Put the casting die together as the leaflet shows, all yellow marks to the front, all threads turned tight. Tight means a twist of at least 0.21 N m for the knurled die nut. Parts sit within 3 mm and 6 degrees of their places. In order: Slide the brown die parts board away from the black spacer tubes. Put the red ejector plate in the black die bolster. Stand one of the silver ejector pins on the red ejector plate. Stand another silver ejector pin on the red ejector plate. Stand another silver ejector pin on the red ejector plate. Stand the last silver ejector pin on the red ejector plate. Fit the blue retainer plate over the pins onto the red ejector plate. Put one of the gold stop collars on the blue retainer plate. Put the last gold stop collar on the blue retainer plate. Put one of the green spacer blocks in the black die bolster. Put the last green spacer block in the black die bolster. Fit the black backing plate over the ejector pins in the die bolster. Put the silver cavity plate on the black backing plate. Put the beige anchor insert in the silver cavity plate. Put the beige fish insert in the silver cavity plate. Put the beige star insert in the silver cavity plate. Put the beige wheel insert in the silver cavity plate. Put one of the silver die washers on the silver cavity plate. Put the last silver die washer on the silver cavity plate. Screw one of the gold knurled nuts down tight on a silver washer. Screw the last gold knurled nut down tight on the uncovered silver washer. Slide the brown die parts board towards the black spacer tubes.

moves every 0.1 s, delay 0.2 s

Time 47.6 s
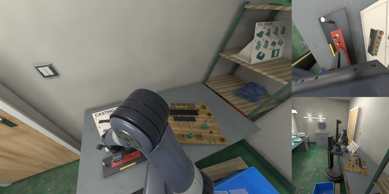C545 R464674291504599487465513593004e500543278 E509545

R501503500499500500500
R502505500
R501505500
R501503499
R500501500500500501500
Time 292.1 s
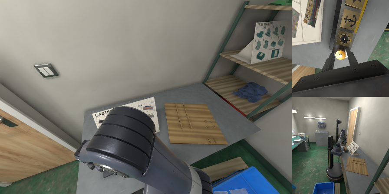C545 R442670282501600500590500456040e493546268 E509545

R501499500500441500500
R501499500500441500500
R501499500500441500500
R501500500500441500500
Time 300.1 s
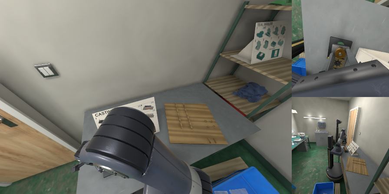C545 R442671282500600501424499564040e493545268 E509545

R501500500500550500500
R501500500500558500500
R501500500500559500493
R500499501500559501500
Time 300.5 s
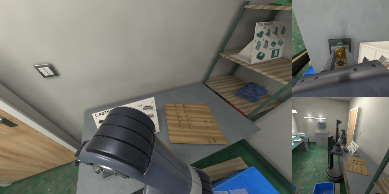C545 R442671282500600501462499593033e493546268 E509545

R499499502500559501500
R499499502500559501500
R500499502501559501493
R500499503501560501504
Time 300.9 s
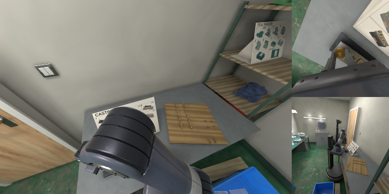C545 R442671281501600500548499587031e492546268 E509545

R500499503501560500500
R501499504501560500500
R502499503501559500500
R502499501500560500504
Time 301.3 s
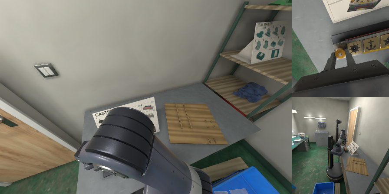C545 R442671281501600500599499516031e493546268 E509545

R502499501500559500504
R502499501500560500500
R502499501500560500500
R501499501500558500500
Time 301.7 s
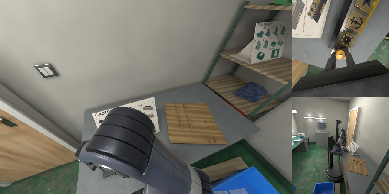C545 R442671282500600500574500432029e493546268 E509545

R501499501500554500500
R501499501500534500500
R501499502500514500500
hold
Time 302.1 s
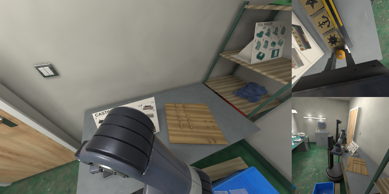C545 R442671282500600500502500400029e493546268 E509545

hold
R501499502501500500511
hold
R501499501
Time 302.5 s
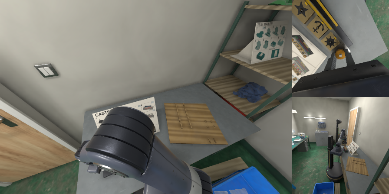C545 R442671282500600500497500400029e493546268 E509545

hold
hold
hold
R504481502
R510464505500499500500
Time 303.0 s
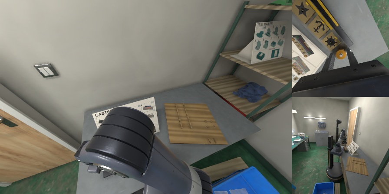C545 R442671282501600501497501400040e493546268 E509545

R529467514500496500500
R547479525499491500500
R557491531499486500500
R559500531500483500500
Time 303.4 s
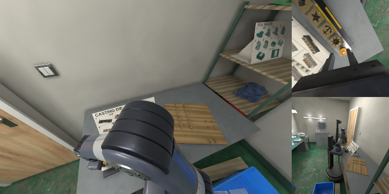C545 R451659287500600501501501400040e507537268 E509545

R560505531501481500500
R561506532501480500500
R560506532500480499500
R560506532500480499500
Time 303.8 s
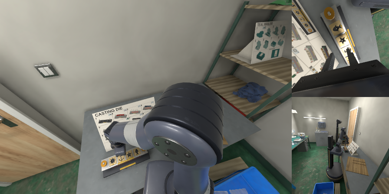C545 R476659300499600500527500404040e521533272 E509545

R560506532501480499500
R561506532501480500500
R560506531501481500500
R560506532501481499500
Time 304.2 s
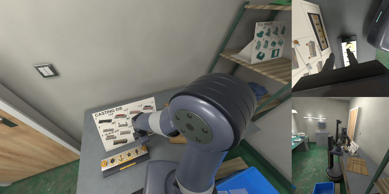C545 R502662314500600500555500416040e530532277 E509545

R561506533500480499500
R561506533500480499500
R560506531501480499500
R560506531501480499500
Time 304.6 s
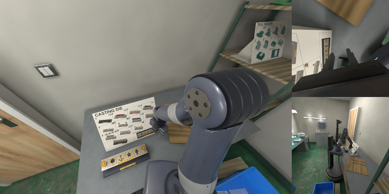C545 R528664328499600499576500436040e539534286 E509545

R561506532501480499500
R562506533500480499500
R561506532500480498500
R560506532501481498500
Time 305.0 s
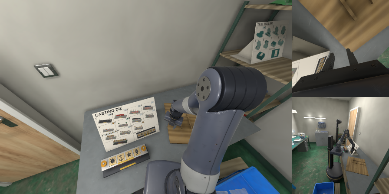C545 R553667341499600500592501461040e550539296 E509545

R559506531501481499500
R559507531500483499500
R555510529500487499500
R546513525500492500500
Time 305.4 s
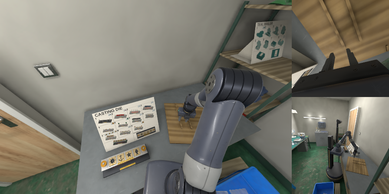C545 R579669355500600500599500489040e563547306 E509545

R530516516
R513517506501499499500
R503511502
hold
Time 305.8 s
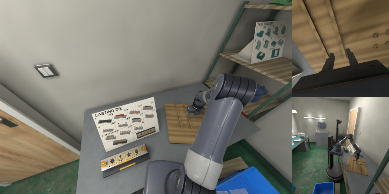C545 R595675364499600499600500499040e571555313 E509545

hold
hold
hold
hold
hold
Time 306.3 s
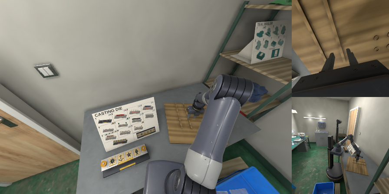C545 R596677365500600500600500499040e571556313 E509545

R499499498
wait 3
R501510500500500500493
R501520500499501500500
R501525500499501500493
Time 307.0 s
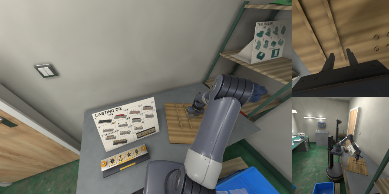C545 R596678364501600500600499499040e572556314 E509545

R500524500500500500493
R500518499500500500494
R500510499
R500503499
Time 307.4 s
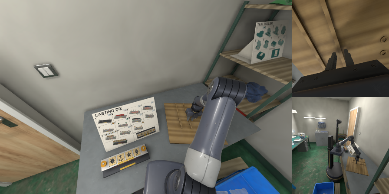C545 R596688365500600499600500499024e574563319 E509545

hold
hold
R500500499501500500476
hold
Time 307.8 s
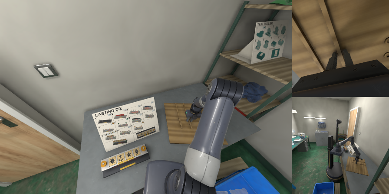C545 R596690365500600499600500498024e574563319 E509545

hold
R500499499
hold
hold
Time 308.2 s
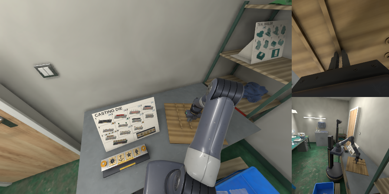C545 R596690364500600500600500498012e574563319 E509545

R498499505
R495499511
R492499519500499500500
R491499525
R489498531
R500500499500500500500
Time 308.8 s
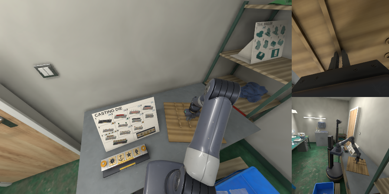C545 R594690370500600498600500499012e572566322 E509545

hold
R500499498
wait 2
R498498503
R496498508
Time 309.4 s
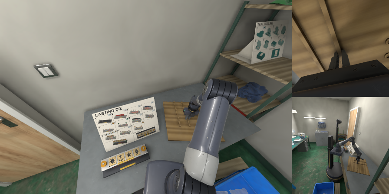C545 R593690370500600499600500499012e572566322 E509545

R494497515
R494497517500499500500
R493498519
R493498520
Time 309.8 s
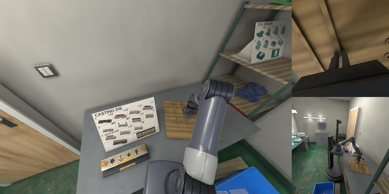C545 R591690375500600498600500498012e571568324 E509545

R493498520
R492498520501499500500
R492498520
R492498520
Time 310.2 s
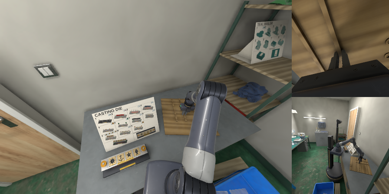C545 R588690384500600497600500499012e569572328 E509545

R492498520
R493498519501499500500
R495499515
R495499512
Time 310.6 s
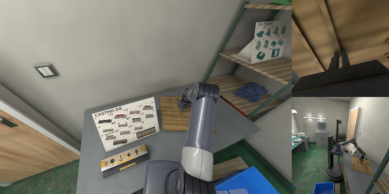C545 R585690392500600497600500499012e567577332 E509545

R497499507
R498499503502499500500
hold
hold
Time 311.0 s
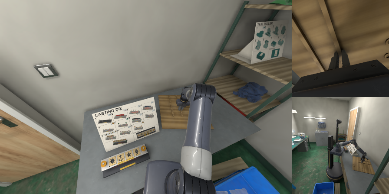C545 R584690395500600498600500500012e566579333 E509545

R500499500501499500512
hold
hold
hold
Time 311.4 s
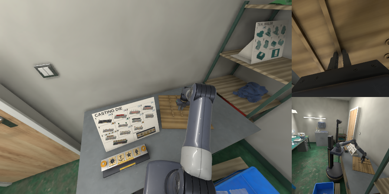C545 R584690395500600498600500500024e566579333 E509545

hold
hold
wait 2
R501499498
hold
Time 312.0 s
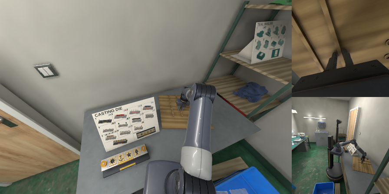C545 R584690395500600498600500501024e566579333 E509545

hold
hold
R500491499500500500540
R500480499500500500540
R499467497500500500540
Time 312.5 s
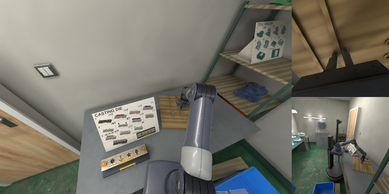C545 R584690395500600498600500501024e566578332 E509545

R498459494500500500540
R497463490500500500540
R497471487500500500540
R497473485500500500540
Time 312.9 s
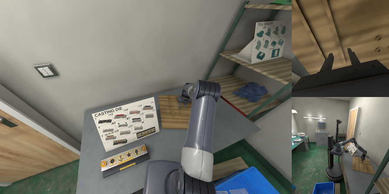C545 R584675394500600499600500501056e564568326 E509545

R496474484500500500540
R494472477
R492472473
R495483481
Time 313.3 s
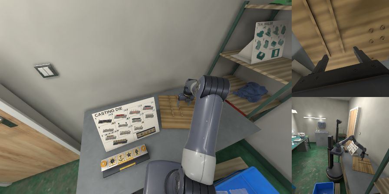C545 R582664387500600499600500501092e562557318 E509545

R498494493
hold
hold
hold
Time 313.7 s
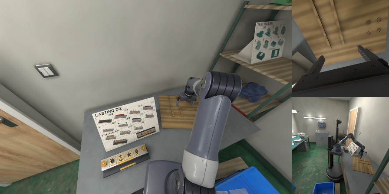C545 R580658381501600499600499501109e561552314 E509545

hold
hold
hold
hold
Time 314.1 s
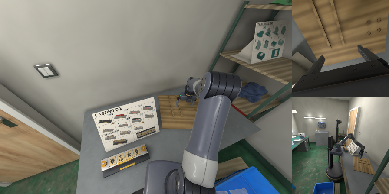C545 R580658381500600499600500501109e561552314 E509545

hold
hold
hold
hold
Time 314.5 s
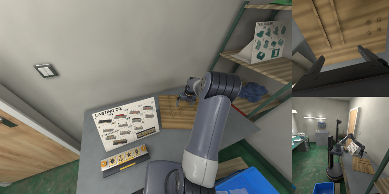C545 R580658381500600499600500501109e561552314 E509545

done
